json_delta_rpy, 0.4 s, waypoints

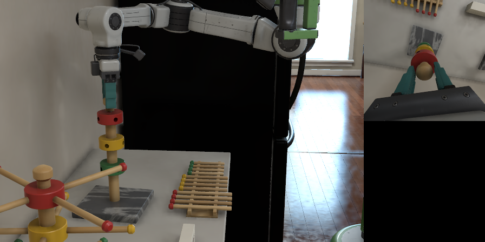R 889 23 321, 1 0 -100, -4 100 0, 45. Base. Camera 1017 1441 671, -22 -93 -28, -97 23 -1

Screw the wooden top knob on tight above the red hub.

{"arm": {"position": {"x": 0.5, "y": 0.2, "z": 0.8}, "rotation": {"roll": 0.1, "pitch": 0.8, "yaw": 13.9}, "grip": 0.05}, "base": {"forward": -0.2, "left": 0.0, "turn_left": 0.0}}
